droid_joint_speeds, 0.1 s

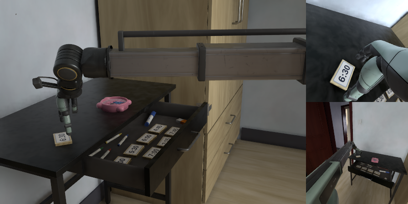R joints -67 90 218 191 -35 -76 72, 475 763 150, 0 1 -100, 100 -1 0, 91, tips 15 -6 124, 24 100 125, 6 101 126, -10 40 63. Torso joints 496. Camera -449 830 521, 89 -33 -33, -35 -94 -2

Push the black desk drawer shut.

[0.03, -0.02, -0.110, -0.107, 0.00, -0.05, 0.06, 0.03, 0.000, 0.000, 0.000, 0.000, 0.000, 0.000, 0.000, 0.000, 0.000, 0.000, 0.000, 0.000, 0.000]
